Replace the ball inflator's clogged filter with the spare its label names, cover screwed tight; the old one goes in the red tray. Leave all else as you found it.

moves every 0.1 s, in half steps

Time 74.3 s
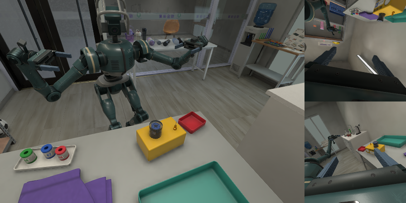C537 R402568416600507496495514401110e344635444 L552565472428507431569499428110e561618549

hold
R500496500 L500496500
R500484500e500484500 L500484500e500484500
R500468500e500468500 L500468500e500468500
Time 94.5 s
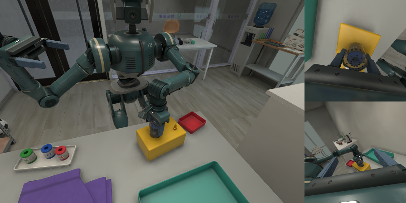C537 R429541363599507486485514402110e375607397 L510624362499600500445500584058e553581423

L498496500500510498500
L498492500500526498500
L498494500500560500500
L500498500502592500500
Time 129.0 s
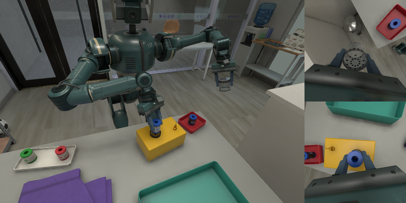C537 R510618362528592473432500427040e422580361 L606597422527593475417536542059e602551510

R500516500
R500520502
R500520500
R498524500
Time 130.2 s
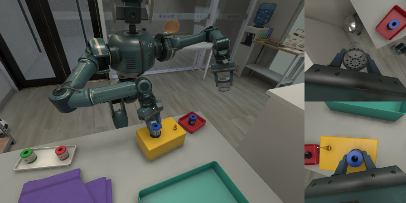C537 R510625362528592474432500427048e422583362 L604597421527593475417535543059e602550509

R500500498500500500500 L442500463506508503500
R500492498 L425500454507510505500e494456435
R500476500 L414500449507512505500e488452422
R498456498 L410500444507514507500e482454415
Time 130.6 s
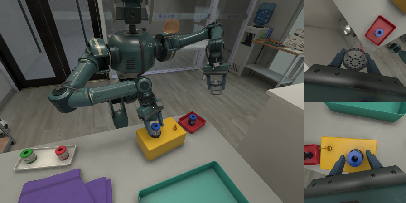C537 R510622362529592474432500427063e422582362 L588597411522595478420530551059e601542496

R494428497500506500500 L408502442507514507500e465432413
R483412490498512500500 L408500442509514507500e447418411
R453426472498520498500 L408498444509512505500e444434412
R423454454498526498500 L408500444507514505500e450462413
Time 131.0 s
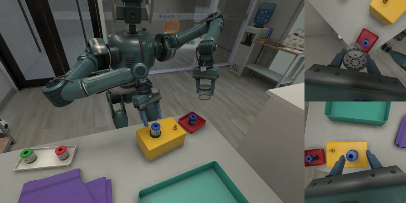C537 R504606358526592470424500435063e420575361 L569597399516597483424523561059e591528478

R405480442500528500500 L408502442507514505500
R401494439500528500500 L408500442507514505500
R399502439498528500500 L408500442507512507500
R397502439498528500500 L408500444507514507500
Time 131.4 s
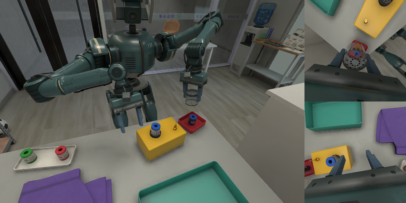C537 R483605345520591464413500451063e402574365 L550597387510599487430516569059e581526459

R397500439498528500500 L408500444507514505500
R399500441498528500500 L408500442507514505500
R403500441498528500500 L408502442509512505500
R408500444498526500500 L408502442509514507500
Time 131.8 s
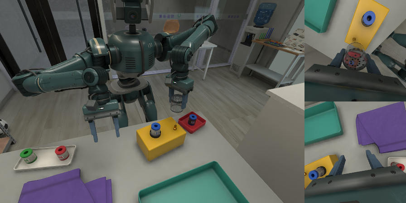C537 R462605333513591460405500470063e386573373 L530598375506600493436509577059e569528443

R429500457498520500500 L408502444507514507500
R451500472498514500500 L412508447507514505500
R475498487 L423528452507512505500
R491500495500502500500 L438548462505512505500
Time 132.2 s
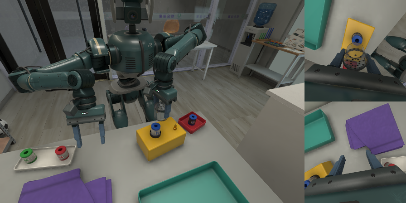C537 R453605328510590458403500478063e380573377 L513602364501600499444501583059e553536429

L465552477
L485542490500502502500
L498524498
L500510500500500500500
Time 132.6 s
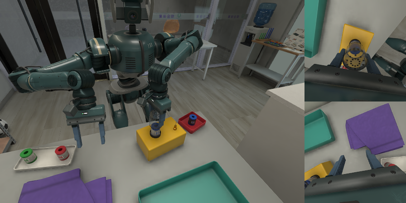C537 R453605328510590458403500478063e380573377 L509609362500600500445500584059e549542425

hold
hold
L502498500
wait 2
L500500500
L500502500
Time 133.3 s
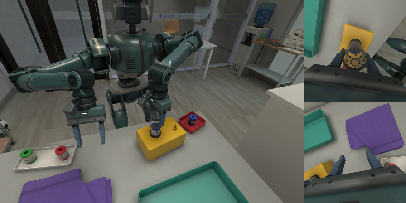C537 R453605328510590458403500478063e380573377 L510609362500600500445500584059e549542425

L500514500
L500530498
L500540498
L500542498
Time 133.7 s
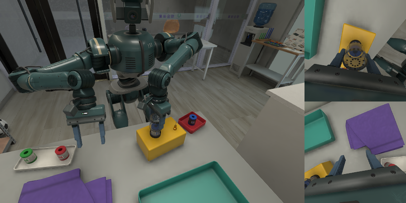C537 R453605328510590458403500478063e380573377 L510614362500600500445500584059e549544425

L500538500
L500534500
L500524500
L500516500
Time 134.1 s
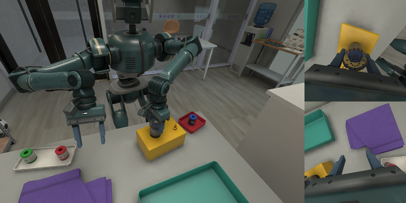C537 R453605328510590458403500478063e380573377 L510621362500600500445500584059e549548423

L500512500
L500512500
hold
hold
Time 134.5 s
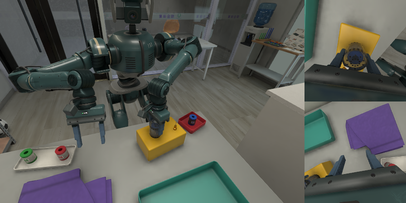C537 R453605328510590458403500478063e380573377 L510622362500600500445500584059e549548423

hold
L500508500500536500500
L500508500500574500500
L500508500502600500500
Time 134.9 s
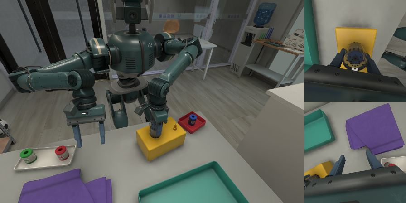C537 R453605328510590458403500478063e380573377 L510622362500600500476500597059e550549423

L500508500502610500500
L500508500502614500500
L500508500502618500500
L500508500502618498500
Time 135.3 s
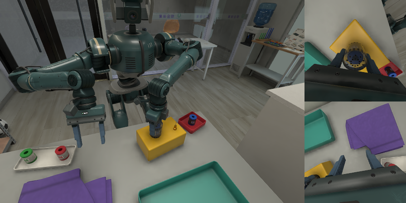C537 R453605328510590458403500478063e380573377 L510623362499600499555501584059e551553423

L500508500502618498500
L500508502502618498500
L500508502502618498500
L500508502502618498500
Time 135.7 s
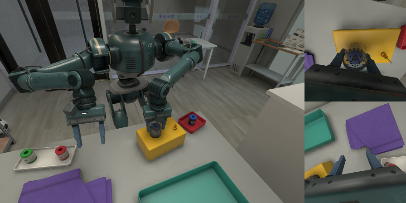C537 R453605328510590458403500478063e380573377 L510623362499600499599501516059e553556423

L500508502502618498500e496506498
Re500494500 L500508502502618496500e496508498
L502508500502618496500e498514498
L502508500502618496500e496510498
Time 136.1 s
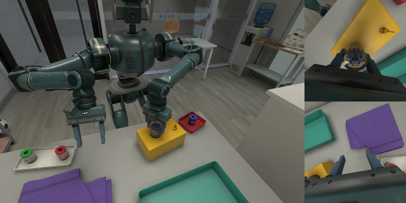C537 R453605328510590458403500478063e380572377 L510623362499600500578501438059e553558423

L502508500500618496500e498510498
L502508500500618496500
L502508500500616496500
L502508500500618496500
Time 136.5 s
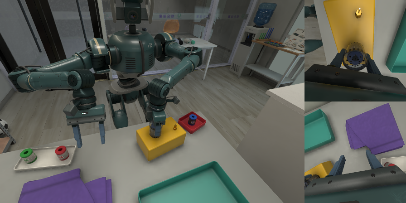C537 R453605328510590458403500478063e380572377 L510623362499600500506500400059e554560423

L502508500500620498500
L502508500500620498500
L502508500500616498500
L500508500500616498500
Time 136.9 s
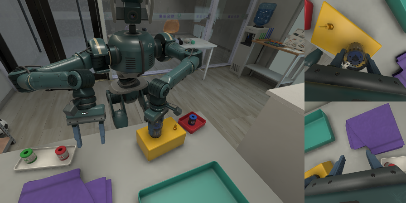C537 R453605328510590458403500478063e380572377 L510623362499600500430500428059e554561422

L500508500500618498500
L500508500500620498500
L500508500500616498500
L500508500500604500500
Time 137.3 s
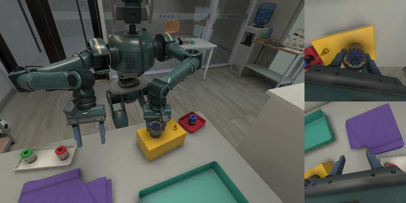C537 R453605328510590458403500478063e380572377 L510623362500600500400500503059e554563422

L500508500500586500500
L500508500500552500500
hold
hold
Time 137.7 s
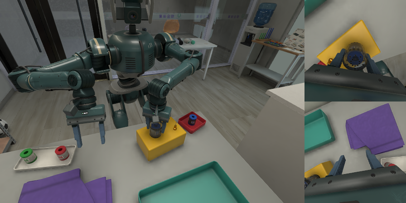C537 R453605328510590458403500478063e380572377 L510623362500600500406500533059e554564422

hold
L500500500
hold
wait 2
L500504500500482500511
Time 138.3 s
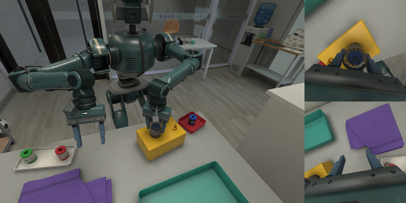C537 R453605328510590458403500478063e380572377 L510623362500600500405500532059e554564422

L500506500500460500500
L500506500500428500500
L500502498498402500500
L500500498498386500500
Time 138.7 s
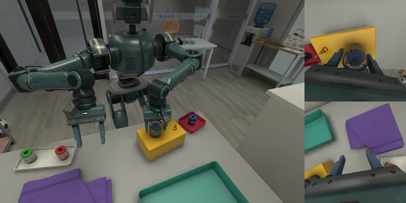C537 R453605328510590458403500478063e380572377 L510624362500600500403500477070e554564422

L500500500498384500500
L500500500500382500500
L500498500500382500500
L500498500500384500500
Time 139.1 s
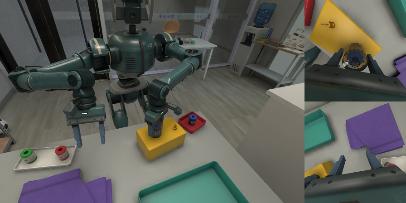C537 R453605328510590458403500478063e380572377 L510624362500600500452500412070e554563422

L500500500498384500500
L500500500498384500500
L500500500500386500500
L500500500500384500500
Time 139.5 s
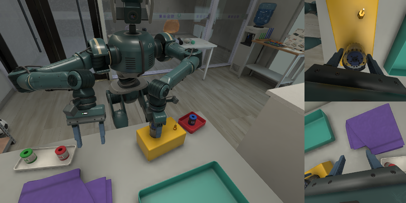C537 R453605328510590458403500478063e380572377 L510624362500600500534500406070e554561422

L500500500498384500500
L500500500498384500500e498482502
L500500500498384500500
L500500500500384500500
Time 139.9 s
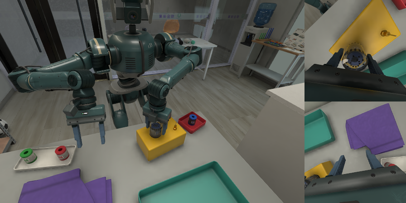C537 R453605328510590458403500478063e380572377 L510624362500600500592500461070e553559423

L500500500500384500500
L500498500500384500500
L500498500498384500500
L500500500498384500500
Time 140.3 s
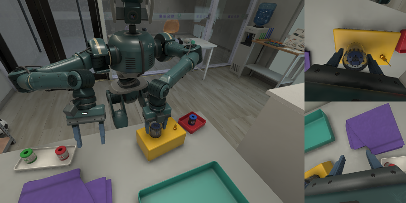C537 R453605328510590458403500478063e380572377 L510624362500600500590500543070e552557423

L500500500500388500500
L500500500500398500500
L500500500500416500500
L500500502500450500500
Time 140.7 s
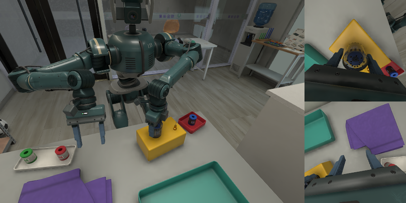C537 R453605328510590458403500478063e380572377 L510624362500600500544500590070e552555423

hold
hold
hold
L500500498500500500477
hold
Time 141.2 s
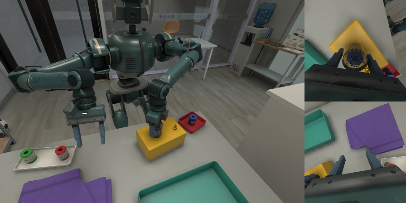C537 R453605328510590458403500478063e380572377 L510623362500600500541500591069e552555423

L500500500
hold
hold
hold
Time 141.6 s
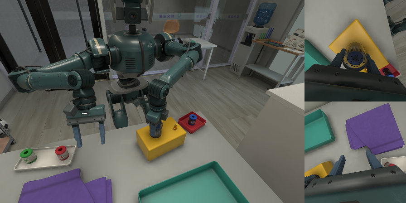C537 R453605328510590458403500478063e380572377 L510624362500600500540500591058e552555423

L500500500500516500500
L500500500500544500500
L500500500500574500500
L500500500500596500500
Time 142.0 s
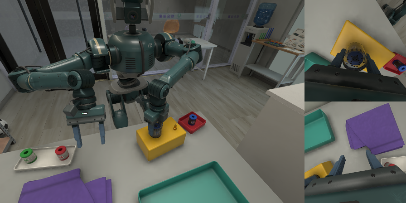C537 R453605328510590458403500478063e380572377 L510624362500600500572500570058e552556423

L500500500500610500500
L500500500502614500500
L500500500502616500500
L500500502502616500500
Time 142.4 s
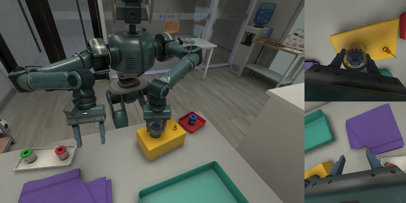C537 R453605328510590458403500478063e380572377 L510624362500600500600500495058e553558423

L500500502502616500500
L500500502502616498500
L500500502502616498500
L500500500502616498500
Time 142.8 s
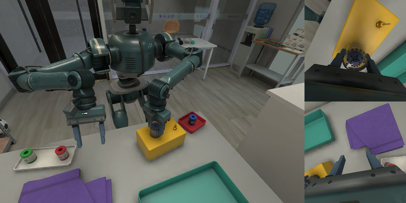C537 R453605328510590458403500478063e380572377 L510624362499600499564500423058e554560423

L502500500502616498500
L502500500502616498500
L502500500502618498500
L502500500502618496500
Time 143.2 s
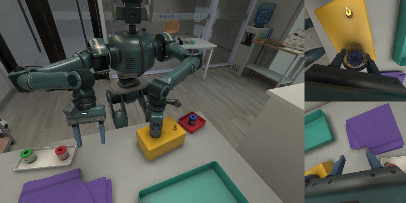C537 R453605328510590458403500478063e380572377 L510624362499600499485499401058e555562423

L502500500502616496500
L502500500502616496500
L502500500500616496500
L500500500500616496500
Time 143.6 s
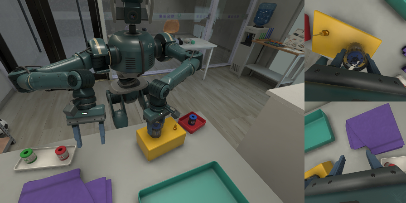C537 R453605328510590458403500478063e380572377 L510624362499600500417499445058e555564423

L500500500500616496500
L500500500500616498500
L500500498500604498500
L500500498500586498500
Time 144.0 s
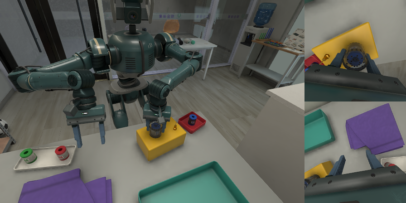C537 R453605328510590458403500478063e380572377 L510624362499600500402499520058e555565422

L500500498500558498500
hold
L500500500498508498500
hold
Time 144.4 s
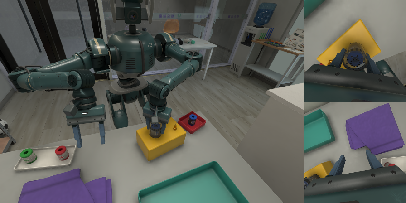C537 R453605328510590458403500478063e380572377 L510624362499600500407499538058e555565422

hold
hold
L500500498498478498512
L500500498498454498500
L500500500498424498500e498488500
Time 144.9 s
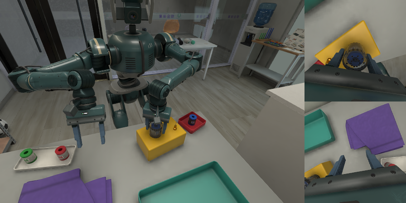C537 R453605328510590458403500478063e380572377 L510624362499600500403499523069e555565422

L500500500500400498500
L500500500500386500500
L500500500498384500500
L500500500498384500500
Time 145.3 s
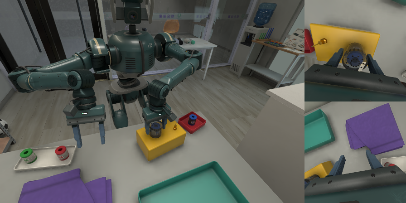C537 R453605328510590458403500478063e380572377 L510624362500600500414500449070e554563422

L500500500500384500500
L500500500500384500500
L500500500500384500500
L500500500498384500500
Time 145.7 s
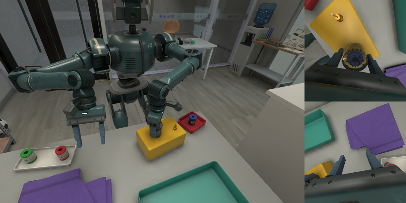C537 R453605328510590458403500478063e380572377 L510624362500600500480500402070e554562422

L500500500498382500500
L500500500498382500500
L500500500500386500500
L500500500500384500500e494486499
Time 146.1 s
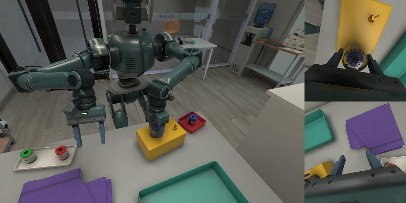C537 R453605328510590458403500478063e380572377 L510624362500600500559500419070e554561422

L500500500498382500500
L500500500498384500500
L500500500500386500500
L500500500500384500500
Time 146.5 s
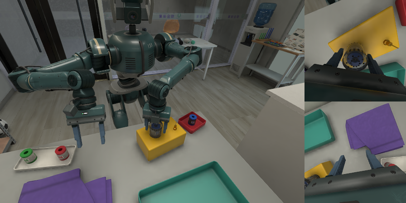C537 R453605328510590458403500478063e380572377 L510624362500600500600500490070e553559422

L500500500498384500500
L500500500498382500500
L502500500500386500500
L500500500500394500500
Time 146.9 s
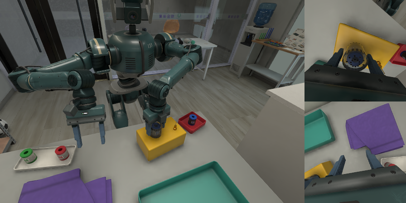C537 R453605328510590458403500478063e380572377 L510624362500600500574500567070e552557423

L500498500500408500500
L500500500500442500500
hold
hold
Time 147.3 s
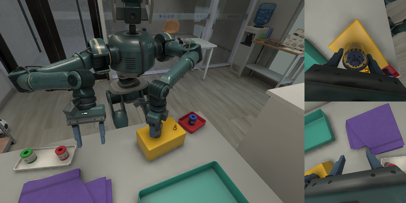C537 R453605328510590458403500478063e380572377 L510624362500600500539500592070e552556423

hold
L500500500500500500477
hold
hold
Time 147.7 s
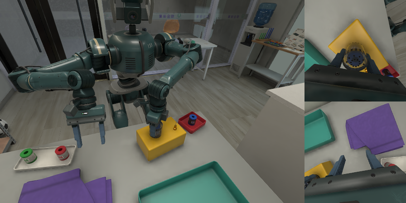C537 R453605328510590458403500478063e380572377 L510624362500600500539500592058e552556423

hold
hold
hold
L500500500500516500500
L500500500500544500500
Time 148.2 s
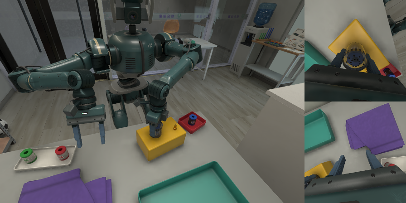C537 R453605328510590458403500478063e380572377 L510624362500600500546500589058e552556423

L500500500500576500500
L500500500500600500500
L500500500500610500500
L500500500500616500500
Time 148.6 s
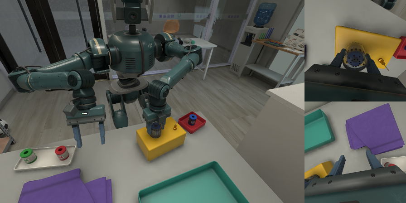C537 R453605328510590458403500478063e380572377 L510624362500600500593500537058e553558423

L500500500502616500500
L500500502502616500500
L500500502502618500500
L500500502502616498500
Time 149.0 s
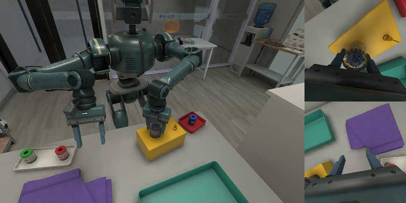C537 R453605328510590458403500478063e380572377 L510624362500600500594500466058e554560423

L500500502502616498500
L500500500502616498500
L502500500502616498500
L502500500502618498500
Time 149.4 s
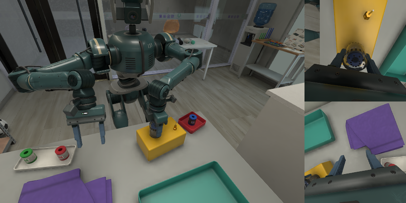C537 R453605328510590458403500478063e380572377 L510624362499600499538500407058e554562422

L502500500502618498500
L502500500502616498500
L502500500502616498500
L502500500502616496500e492496497
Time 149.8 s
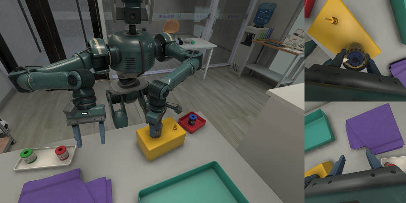C537 R453605328510590458403500478063e380572377 L510625362499600500447499415058e555564423

L502500500500616496500
L500500500500616496500
L500500500500614496500
L500500498500616498500
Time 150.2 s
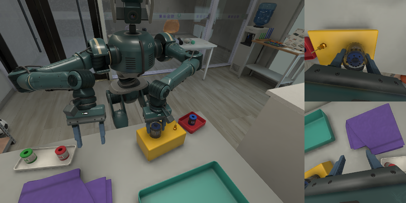C537 R453605328510590458403500478063e380572377 L510625362499600500402499482058e555564422

L500500498500606498500
L500500498500588498500
L500498498500560498500
R500500500 L500498498498528498500
